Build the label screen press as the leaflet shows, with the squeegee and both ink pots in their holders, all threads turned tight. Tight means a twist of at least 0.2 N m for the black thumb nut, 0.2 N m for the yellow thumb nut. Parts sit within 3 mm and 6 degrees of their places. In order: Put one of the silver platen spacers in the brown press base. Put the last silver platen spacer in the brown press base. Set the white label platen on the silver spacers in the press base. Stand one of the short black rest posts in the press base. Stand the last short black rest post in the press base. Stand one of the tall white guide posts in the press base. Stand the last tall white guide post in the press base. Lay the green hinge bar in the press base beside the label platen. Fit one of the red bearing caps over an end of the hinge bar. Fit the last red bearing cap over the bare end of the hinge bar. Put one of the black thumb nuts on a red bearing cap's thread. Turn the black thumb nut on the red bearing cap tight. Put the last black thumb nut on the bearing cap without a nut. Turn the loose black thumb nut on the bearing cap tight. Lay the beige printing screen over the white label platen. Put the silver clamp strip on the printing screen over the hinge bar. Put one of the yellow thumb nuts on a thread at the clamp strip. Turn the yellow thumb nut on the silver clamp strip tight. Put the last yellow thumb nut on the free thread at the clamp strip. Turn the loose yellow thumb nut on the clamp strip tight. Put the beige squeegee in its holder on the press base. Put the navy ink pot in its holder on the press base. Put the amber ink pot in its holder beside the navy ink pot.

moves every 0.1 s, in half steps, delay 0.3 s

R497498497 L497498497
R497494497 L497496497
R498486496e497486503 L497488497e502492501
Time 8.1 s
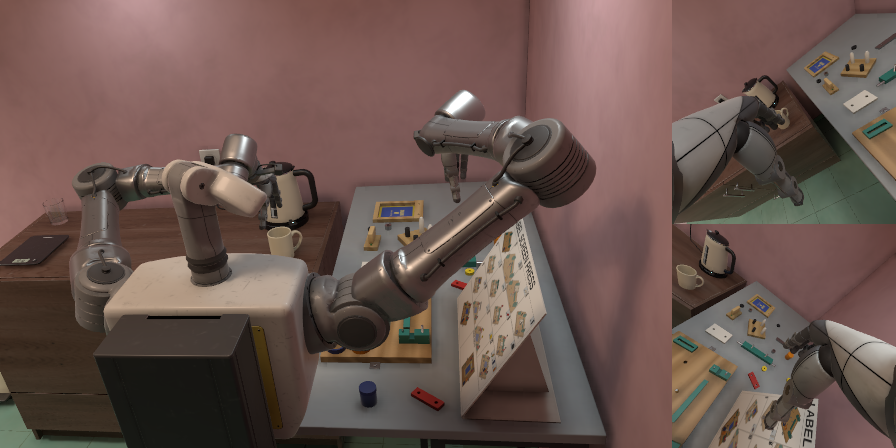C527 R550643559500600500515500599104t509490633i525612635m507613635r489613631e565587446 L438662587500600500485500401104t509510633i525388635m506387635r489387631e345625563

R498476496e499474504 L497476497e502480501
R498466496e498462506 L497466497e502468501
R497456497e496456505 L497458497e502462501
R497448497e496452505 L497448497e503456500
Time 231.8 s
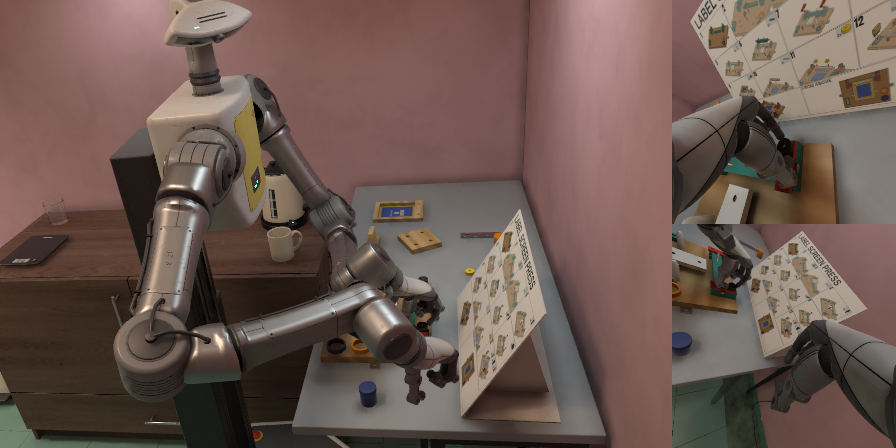C527 R518694449500600499577500564017t516527622i517575623m507547580r489543571e416632414 L524717527500600500407500462016t516472622i518426623m507453580r489456571e477678602

Lt500499499i500501499
Lt500497497i501505496m500500498r500500498
Lt500491496i502510494m500500496r500500497
Lt500489497i502512495r500500497
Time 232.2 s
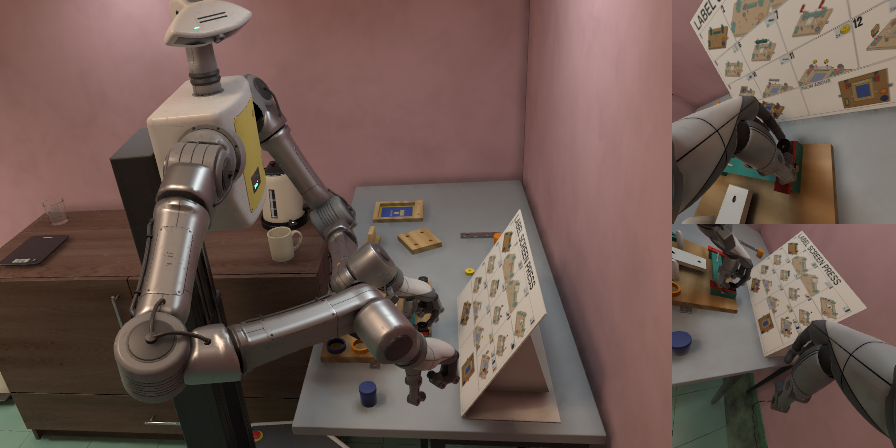C527 R518694449500600500577500564017t516527622i517575623m507547580r489543571e416632414 L524717527500600501407500462009t517467623i518430625m507453580r489456571e477678602

Lt500488497i502514495m500500497r500500497
L497496500498514499500t500488497m500500497r500500497e523490516
L497496500498536499500t501488497m500500497r500500497e546482545
L499496502500564500500t501488496m500500497r500499497
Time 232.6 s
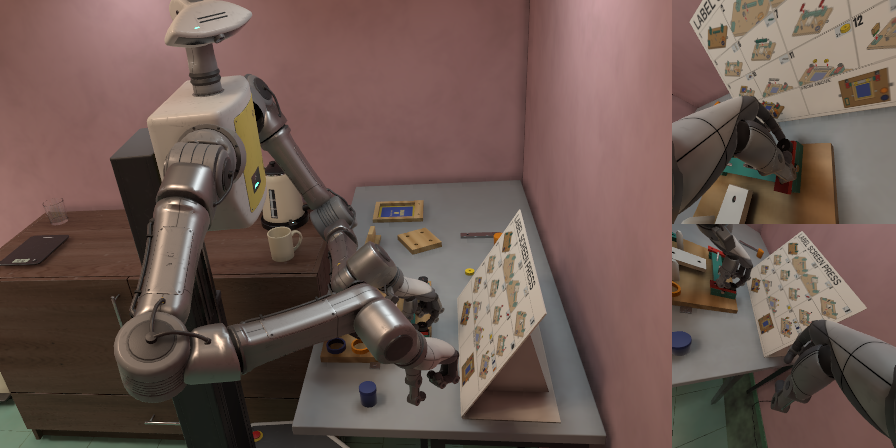C527 R518694449500600500577500564017t516527622i517575623m507547580r489543571e416632414 L524718527500600501407500462008t517466621i518430623m507453576r489456568e477678602

L497496503500588500500t501488496i503515494m500500497r500499497e561468593
L497496503499602502500t501488496m500500497r500499497
L500496503499608502500t501488496m500500497
L500496503499610502500t500488496m500499497r500499498
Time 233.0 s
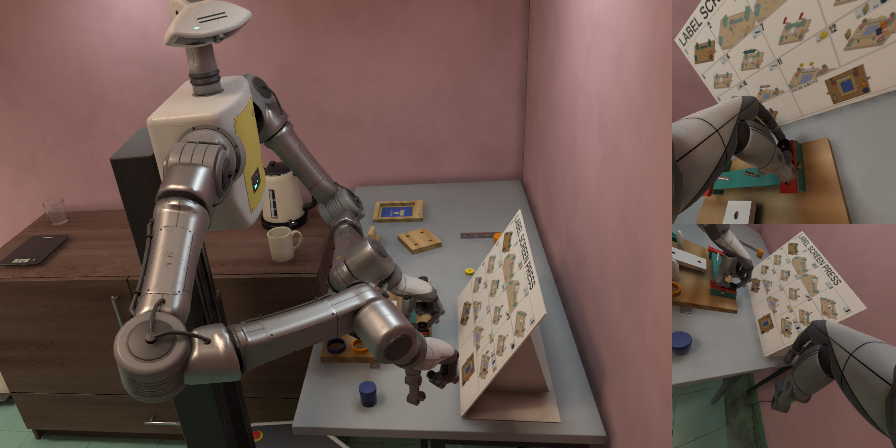C527 R518694449500600500577500564017t516527622i517575623m507547580r489543571e416632414 L524717527500600501401500488007t517465622i518430623m507453573r489456564e484675611

L502496501499608502500t501488496
L502496501499608502500t501488496r500499499
L503496503497608503500t501487496e595360510
L503496503497600503500t501487496
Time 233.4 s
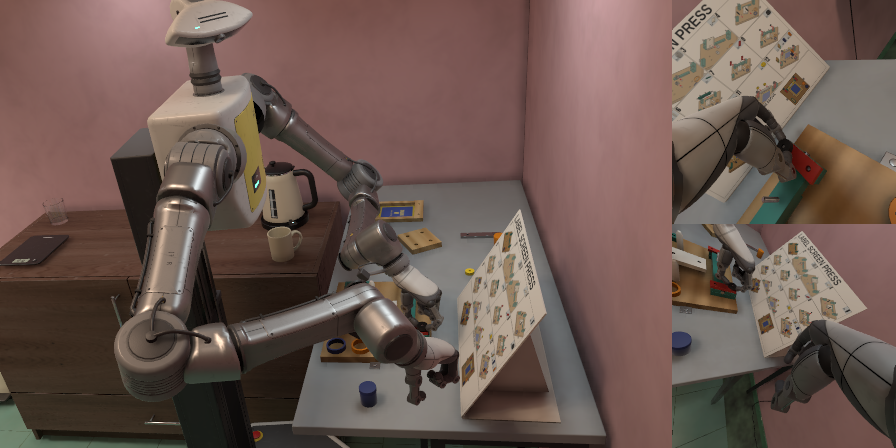C527 R518694449500600500577500564017t516527622i517575623m507547580r489543571e415632414 L525717528501600501422500563007t517465622i519431623m507452569r489455561e499663632

L502496501497584503500t501487495
L500496500499564502500t501488495
L497496500500544503500t501487495
L499496502502534501500t501487496i502513494e521400404
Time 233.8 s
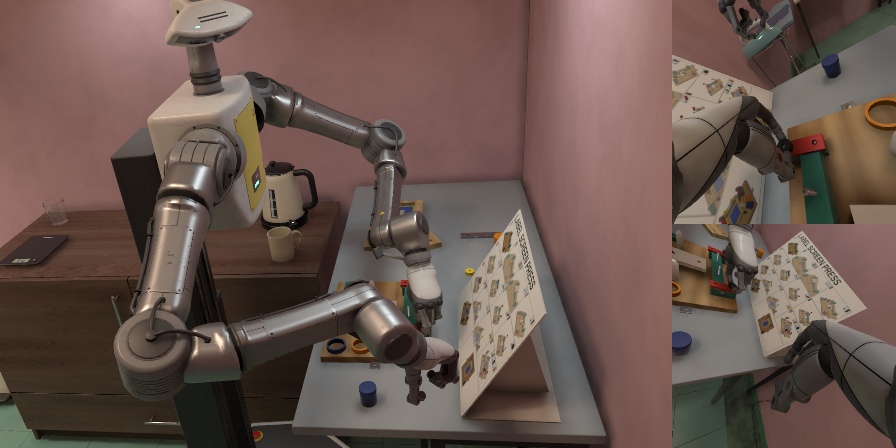C527 R518694449500600499577500564017t516527622i517575623m507547580r489543571e415632414 L525717527501600501490499600008t517466622i519431623m507452568r489454560e517635634

L497496500501532498500t501487496
L493494502501536498500t501487496e494532501
L493494502502552501500t501487496
L496496502502572501500t501487496e480578487
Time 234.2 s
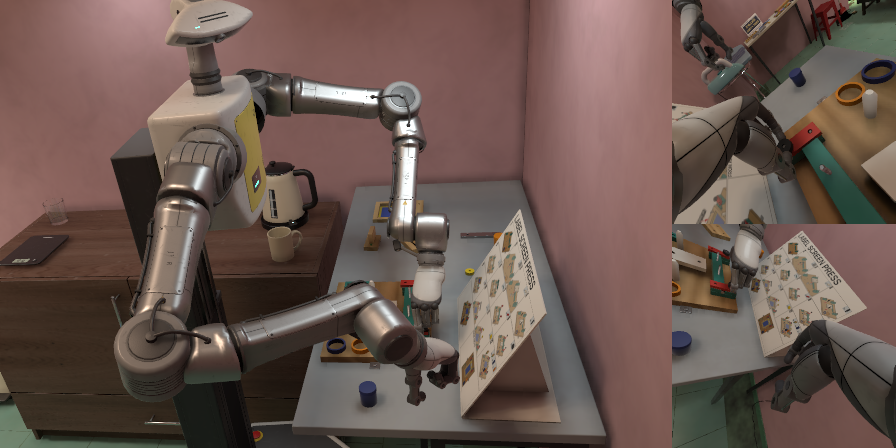C527 R518694449500600500577500564017t516527622i517575623m507547580r489543571e415632414 L525717527500600500528500596008t517466621i519431623m507452568r489454560e526608616

L494496501502588501500t501487495
L496496499502600501500t501487495e475542410
L496496499502606501500t501487495
L497496500500608500500t501487495e464514376
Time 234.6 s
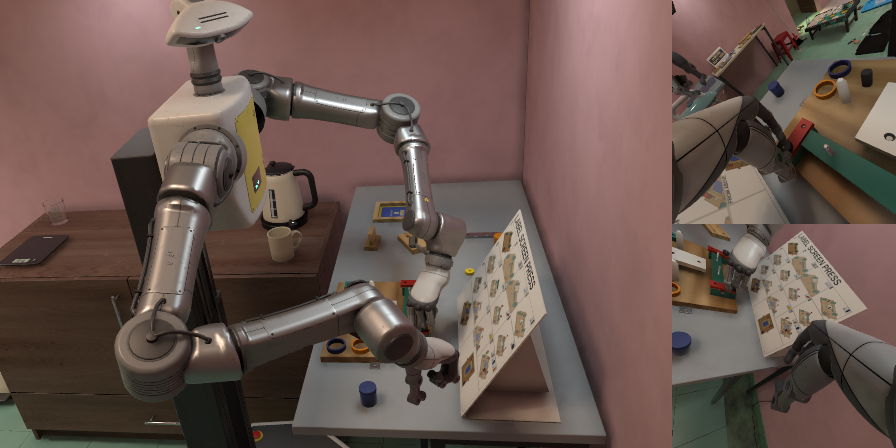C527 R519694449500600499577501564017t516527622i517575623m507547580r489543571e415632414 L525717527501600500563499578008t517466622i519431623m507452568r489454560e524619616

L497496500501608498500t501487496e456518380
L497496500503608497500t501487496
L497496500503608497500t501487496
L497496500503608497500t501487495e455512425
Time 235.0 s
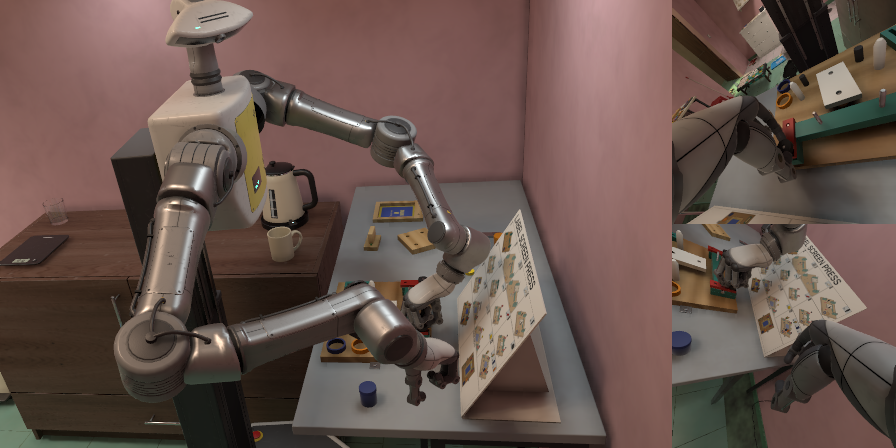C527 R518694449500600499577500564017t516527622i517575623m507547580r489543571e415632414 L525717527500600499599501511008t517466622i519432623m507452568r489454560e518626595

L499496502503608497500t501487495
L499496502503602497500
L499496502501566496500
L499496502501524496500
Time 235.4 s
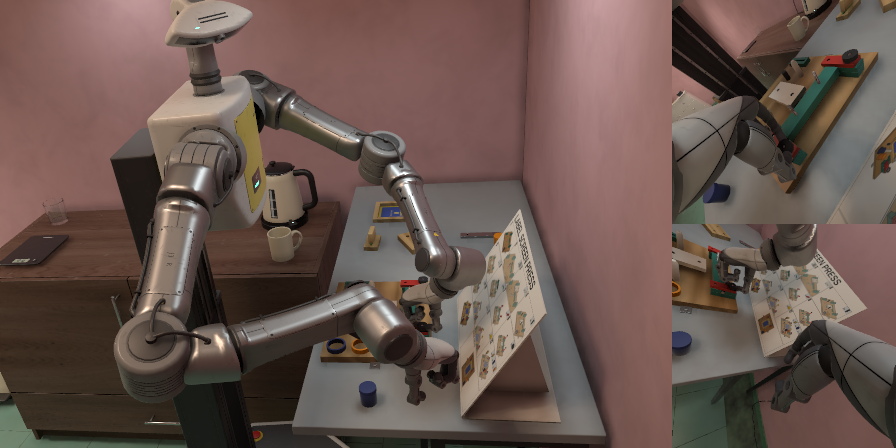C527 R518694449500600500577500564017t516527622i517575623m507547580r489543571e415632414 L525717527499600499577500436008t517466622i519431623m507452568r489454560e509629578

hold
hold
L499494502500494497500t501490497i501510496
L499492502500482497500t500497499i500504499
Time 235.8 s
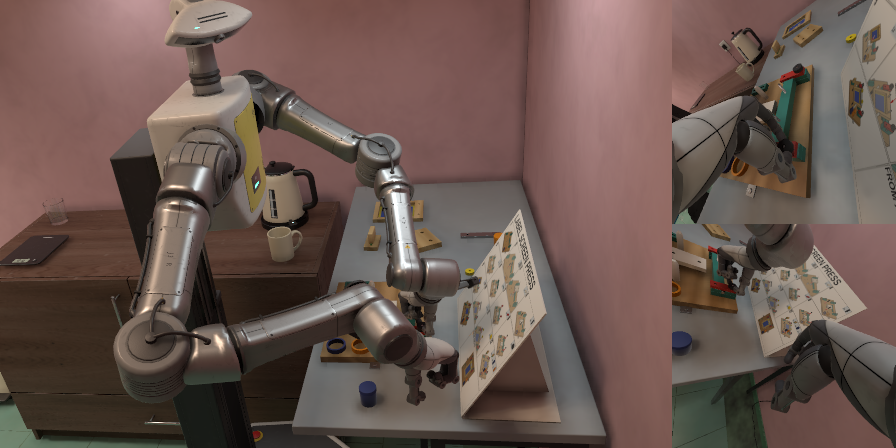C527 R518694449500600500577500564017t516527622i517575623m507547580r489543571e415632414 L524717527499600500537500407008t517466622i519431623m507452568r489454560e508629575

L499490502498444499500t500501500i501500500e501500496
L499488502500406500500i500500499e506502512
L500490503500388500500t500501500i500500499e517508537
L499496504498384499500t500502500i500500499e530510568
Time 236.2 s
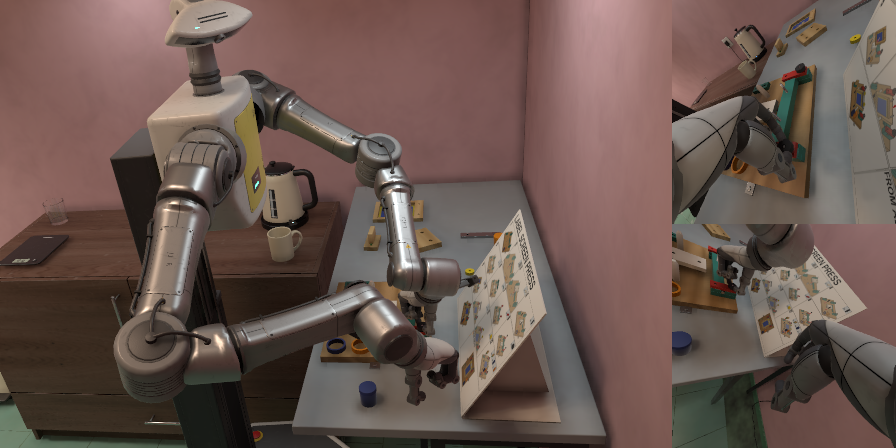C527 R518694449500600500577500564017t516527622i517575623m507547580r489543571e415632414 L525717527500600500543500410009t517466622i519431624m507452568r489454560e508629575

L499498504497384500500t500504500i500497500
L499496504497384500500t499504500m500500502r500501502
L498498506497384500500i499497500m500501506r500502505e528516625
L496498505497386500500t500502500m500500506r500501506
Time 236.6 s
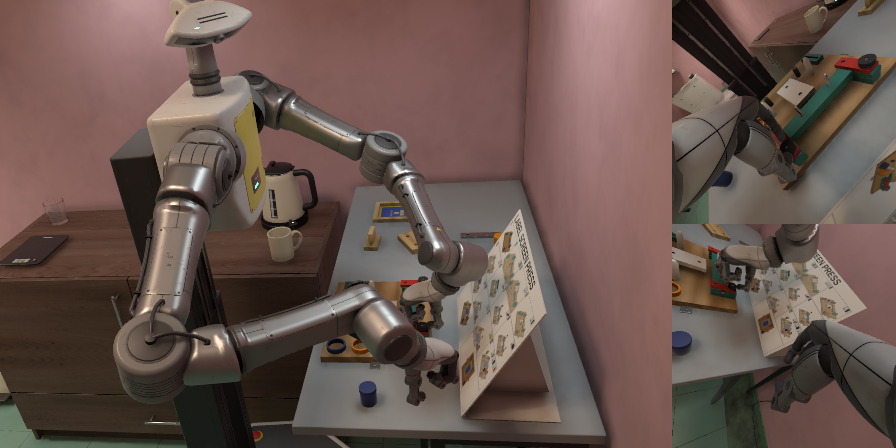C527 R518694449500600500577500564017t516527622i517575623m507547580r489543571e415632414 L525716526501600501594499466010t517468622i519430623m507452568r489454560e512629584

L496498505497390500500i499499500m500500507r500501506
L496498505497398500500m500500506r500501506
L496498502496410499500m500501505e500498582
L496500502496422499500
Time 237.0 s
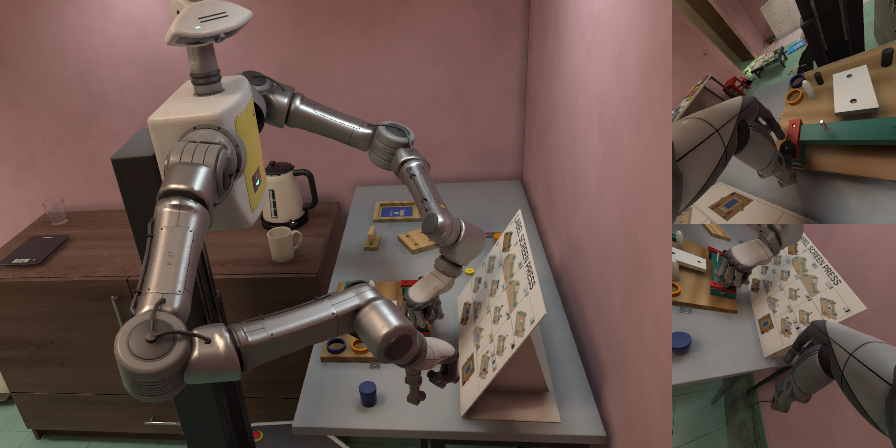C527 R518694449500600500577500564017t516527622i517575623m507547580r489543571e415632414 L525716527501600502587498550016t516471622i518426623m507452573r489456565e519632610

L497498503496428499500r500500501
L497498503496428499500e459570551
L495500503497418497500
L495500506497406497500
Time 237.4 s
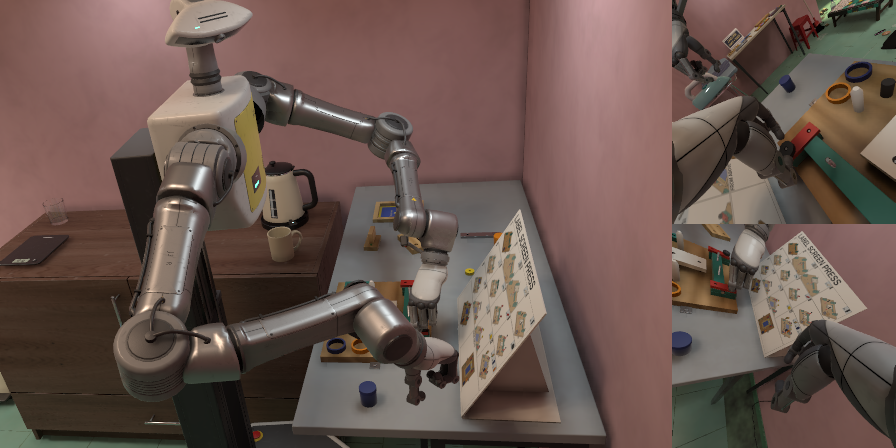C527 R518694449500600500577500564017t516527622i517575623m507547580r489543571e415632414 L525716527500600502535498594016t516472622i518426623m507453579r489457571e519633628

L496498505498394496500
L495498503500386497500
L492500501500382497500
L493504499501382496500e400584404
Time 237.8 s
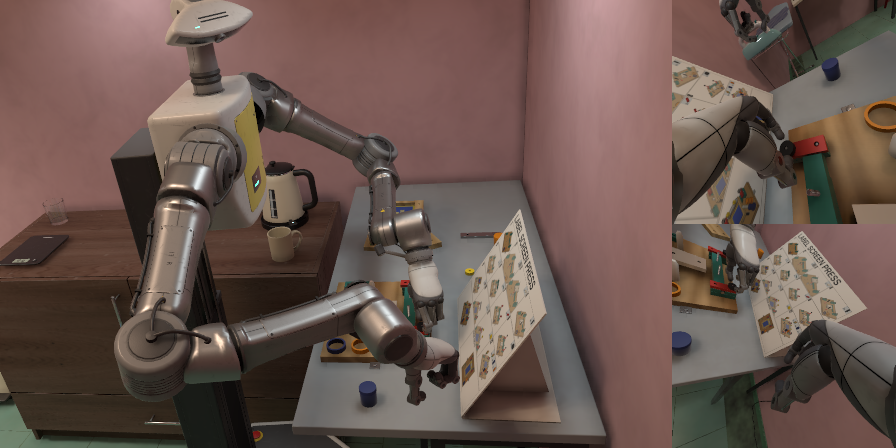C527 R518694449500600500577500564017t516527622i517575623m507547580r489543571e415632414 L525716527499600501474499597016t516472622i518426623m507453580r489457571e506653638

L494506498501384496500
L497506497501392496500
L496502499503432497500e460514419
L494498501503476497500
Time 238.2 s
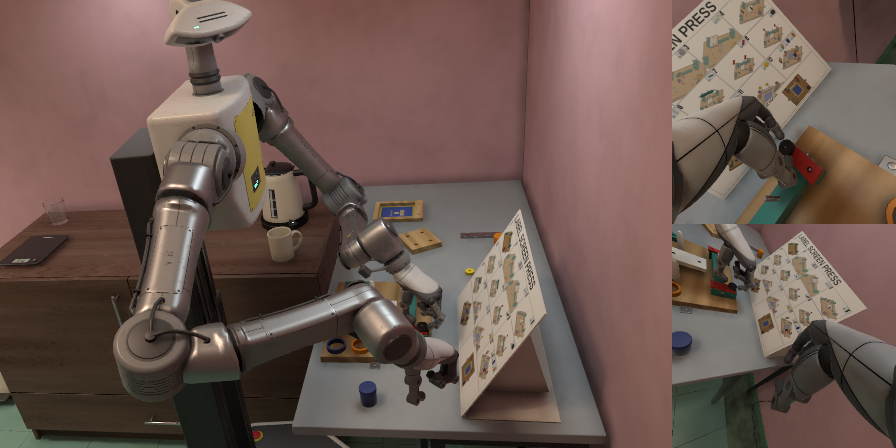C527 R518694449500600500577500564017t516527622i517575623m507547580r489543571e415632414 L525716528498600500410498543016t516472622i518426623m507453580r489457571e483676625

hold
L499498504
L499498502501500498500
hold
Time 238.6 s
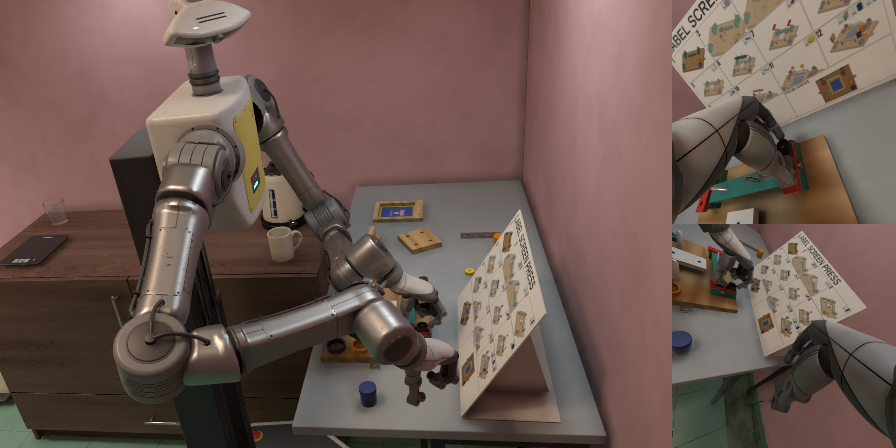C527 R518694449500600500577500564017t516527622i517575623m507547580r489543571e416632414 L524717527499600499400499492016t516472622i518426623m507453580r489457571e472681609

Lt500497500i500503500
Lt501494501i501506501
Lt501491501i501509501
Lt501496500i500499500
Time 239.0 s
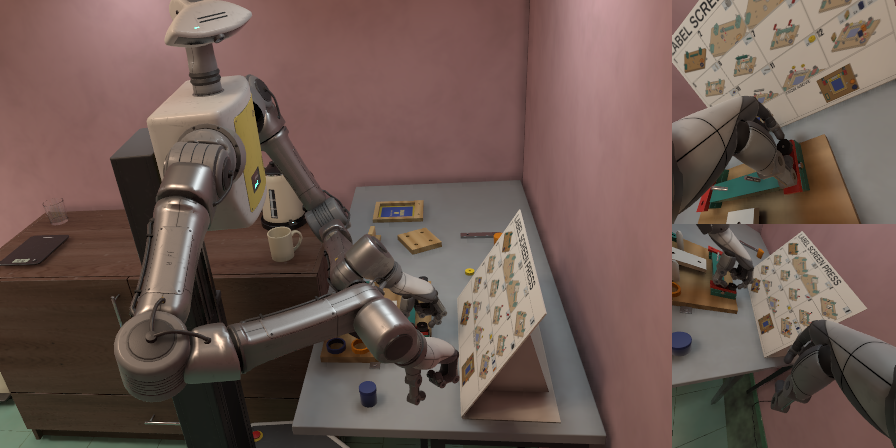C527 R518694449500600500577500564017t516527622i517575623m507547580r489543571e416632414 L524717527500600500400500492016t516472622i518426623m507453580r489457571e472681609

L497498503i500503498
Lt500492497i501509496m500500498r500500498
Lt501487495i502515493m500500496r500500497
Lt501486495i503516493r500500497
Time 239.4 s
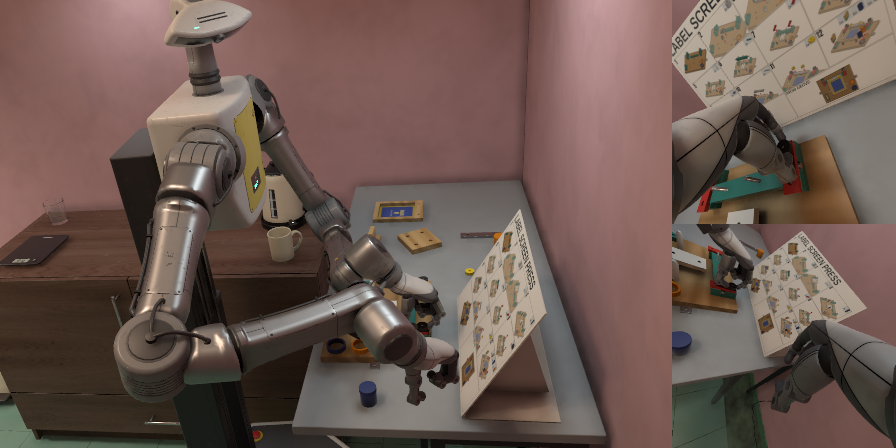C527 R518694449500600500577500564017t516527622i517575623m507547580r489543571e416632414 L524717527500600500400500492010t517467623i518429624m507453580r489457571e473681609

L497498503500512500500t501485495m500500497r500500497
L496496505500532500500t501486495m500500497r500500497
L499496504500560500500t501486495m500500497r500500497
L501496506500588500500t501486496m500500497r500500497e563468591
L501496506499602502500t501486495i502515494m500500497r500499497
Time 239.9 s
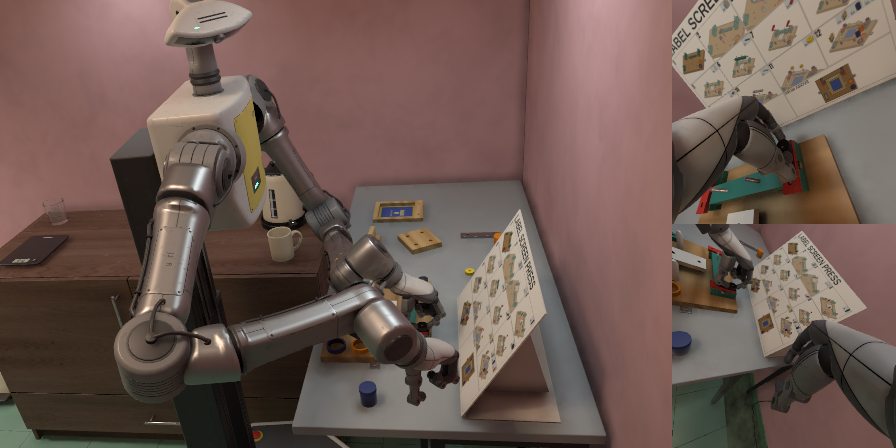C527 R518694449500600500577500564017t516527622i517575623m507547580r489543571e416632414 L524718527500600501400500496008t517466622i518431623m507453576r489456568e473681610

L502496504499608502500t501486495m500500497r500499497e591430591
L502496504499610502500t501486495m500500497
L505496504497608503500t501486495m500499498r500499498
L503496503497604503500t501486496m500499498
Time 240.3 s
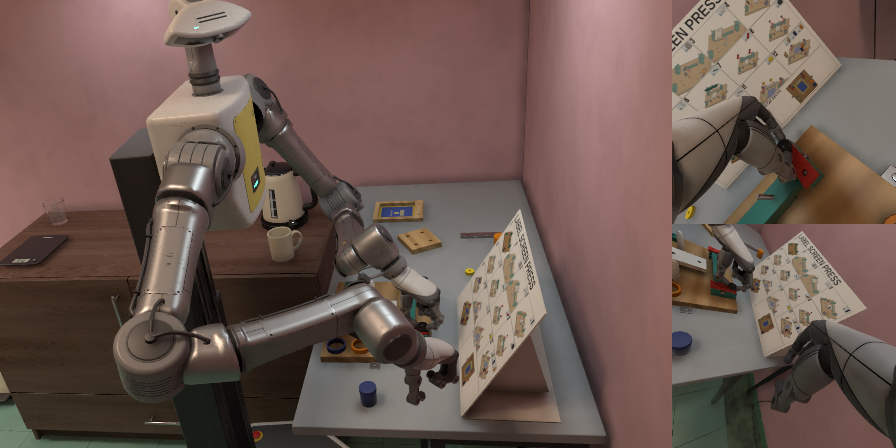C527 R518694449500600500577500564017t516527622i517575623m507547580r489543571e416632414 L525717527501600501415500552008t517466622i518431623m507453572r489456564e484675627

L502496501497598503500t501486496m500499499r500499499
L502494501499584504500t501486495r500499499
L500494500500568503500t501486495
L498496499500560503500t501486495
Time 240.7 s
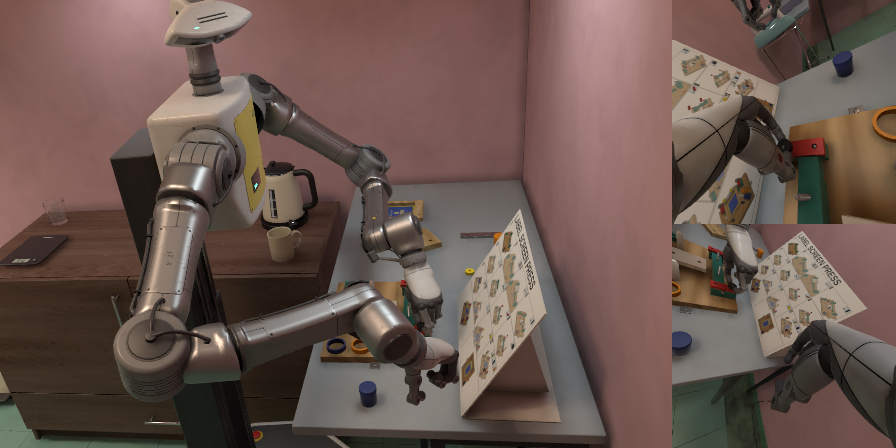C527 R518694449500600499577500564017t516527622i517575623m507547580r489543571e416632414 L525718527501600501479499598008t517466622i518431623m507452568r489455561e506653637

L497496500500560503500t501486495
L497496500500566500500t501486495
L497496500500574500500t501486495
L497496500500586503500t501486495
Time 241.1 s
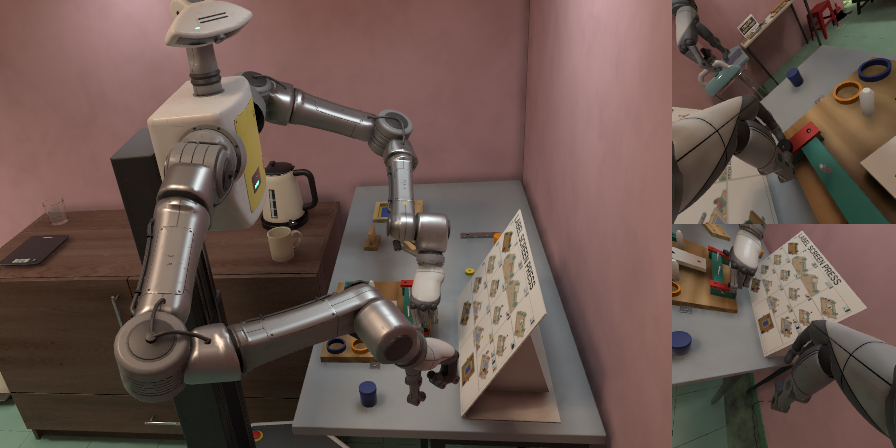C527 R518694449500600500577500564017t516527622i517575623m507547580r489543571e415632414 L525718527501600501533499594008t517466622i518431623m507452568r489454560e521630628

L497496500503600503500t501486496
L497496497502606501500t501486496
L497496497502608501500t501486496e468492364
L497496500503608500500t501486495
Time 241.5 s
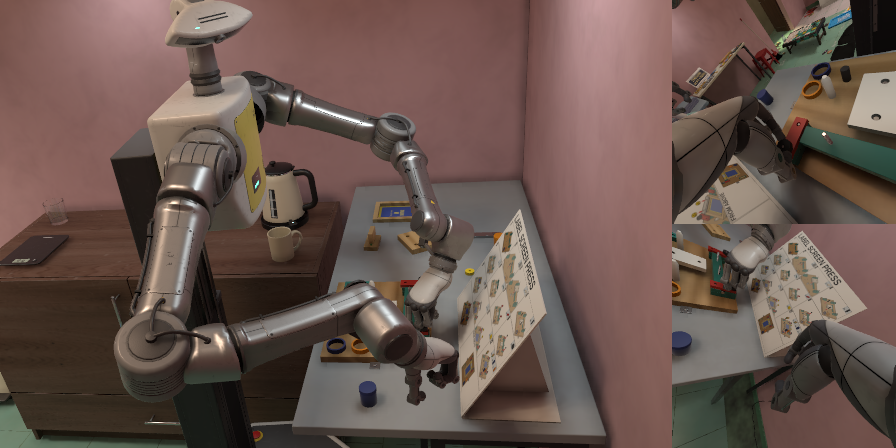C527 R518694449500600499577500564017t516527622i517575623m507547580r489543571e415632414 L525718527501600500578499562008t517466622i518431623m507452568r489454560e520630615

L497496500503608500500t501486495
L496496499503608500500t501486495e454490394
L497498500501608498500t501486495
L497498500501584498500t501486496
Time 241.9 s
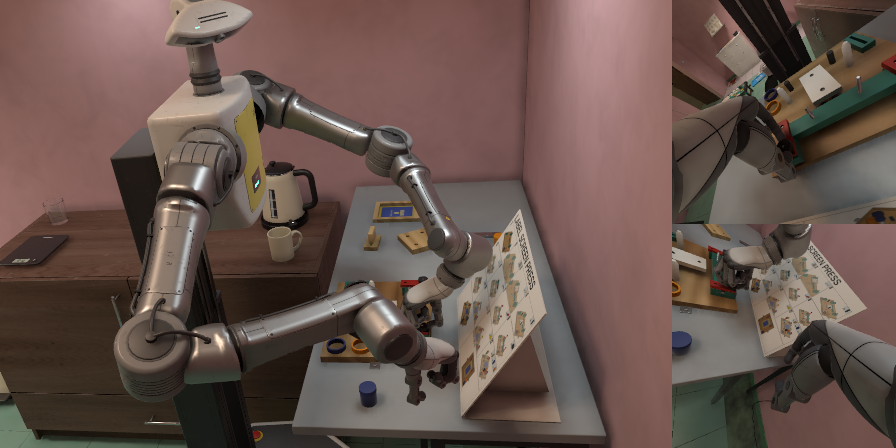C527 R518694449500600499577500564017t516527622i517575623m507547580r489543571e415632414 L525718527500600499599500488008t517466622i518431624m507452568r489454560e515630590

L497496500503542497500t500487496
Lt500487495
Lt500487495
L497498500500500500500t500487495
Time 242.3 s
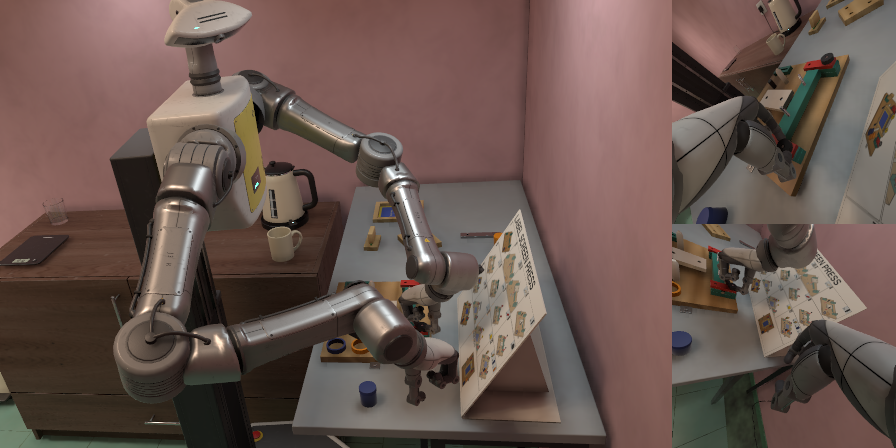C527 R518694449500600500577500564017t516527622i517575623m507547580r489543571e416632414 L525718527499600499565500424008t517465622i518431624m507452568r489454560e508628576

Lt500487495
Lt500487495
L497496500500498500500t500493498i501508497
L497494500500492500500t500500501i500501500
L499492502500466500500t500501500i500499500
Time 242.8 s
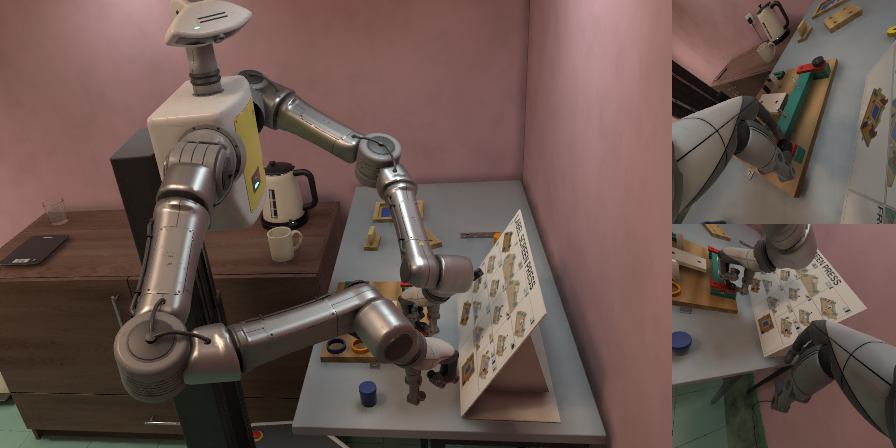C527 R518694449500600500577500564017t516527622i517575623m507547580r489543571e416632414 L525718527500600500561500421008t517465622i518431624m507452568r489454560e508628575

L497490503498426499500e517500527
L496490502498400499500t500501499e529498554
L497492503500392500500i500501499e533504578
L498496506499390502500t499504500i499497499e536510598
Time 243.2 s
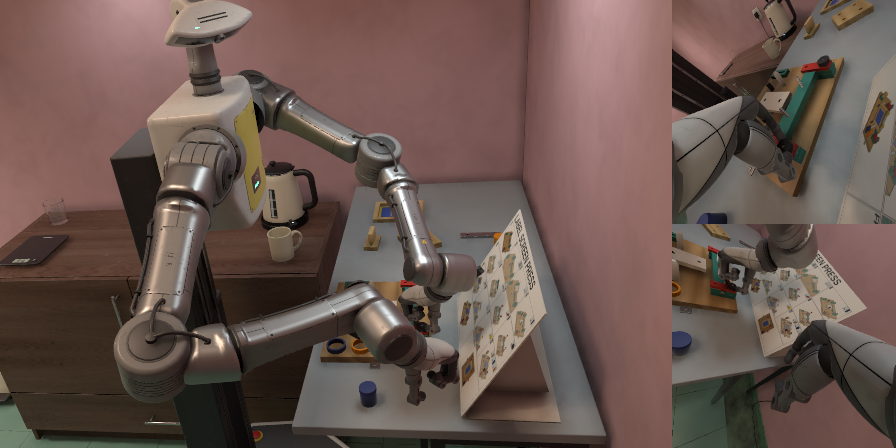C527 R518694449500600500577500564017t516527622i517575623m507547580r489543571e415632414 L525717526500600500570500428010t517466623i518428625m507452568r489454560e508629576

L496498505497388500500t499504500m500500501r500500501
L496496505497390500500t500504500i500498500m500501505r500502505e526508621
L495496503497390500500m500502508r500503507
L495498503497398500500m500501508r500502507e513494602
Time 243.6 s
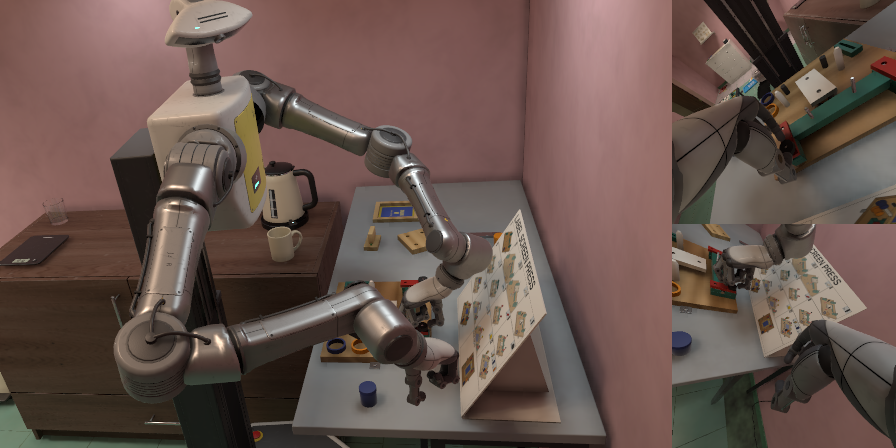C527 R518694449500600500577500564017t516527622i517575623m507547580r489543571e415632414 L525716526501600501600499499012t517468622i518428624m507452568r489454560e516629593

L496500502496410499500m500500506r500501506
L496498502496422499500t500501501m499499504r500500504
L496498502496434499500
L497498503497438500500
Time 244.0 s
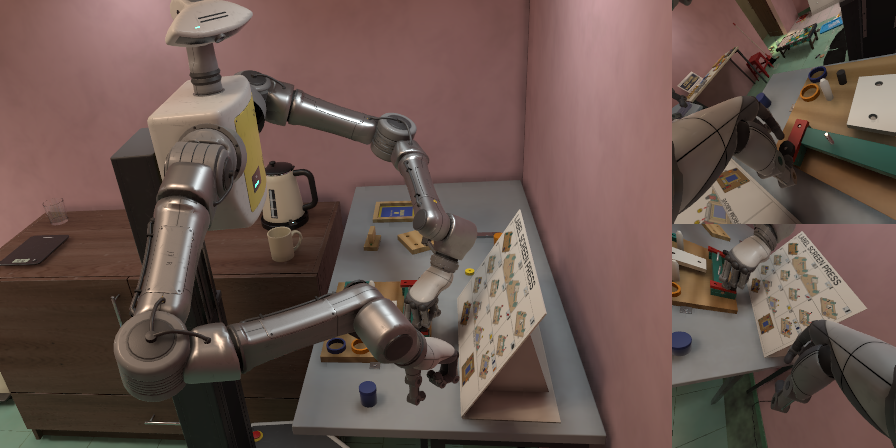C527 R518694449500600500577500564017t516527622i517575623m507547580r489543571e415632414 L525716527501600502570498571016t516472622i518426624m507454576r489457567e521629617

L497500503497440500500m500500501
L495504503497432497500e443610552
L493510502497416497500
L496508505497426497500
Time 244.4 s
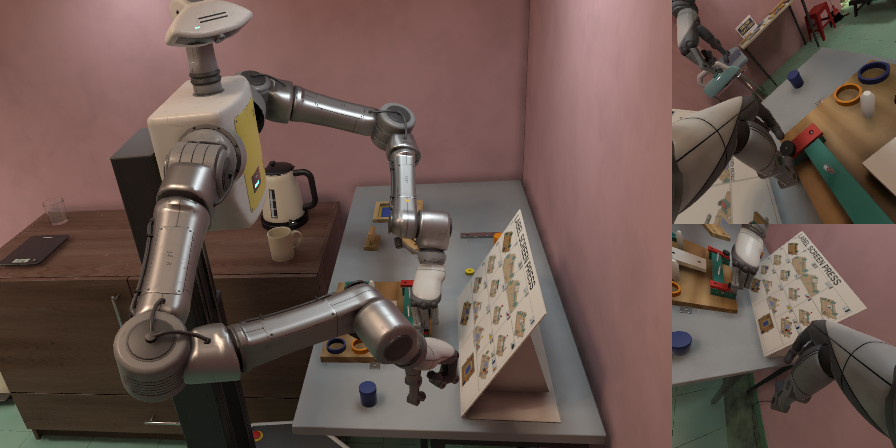C527 R518694449500600500577500564017t516527622i517575623m507547580r489543571e415632414 L525716527500600502523498597017t516473623i518426624m506453579r489457571e521627629

L497502503497462497500
hold
hold
hold
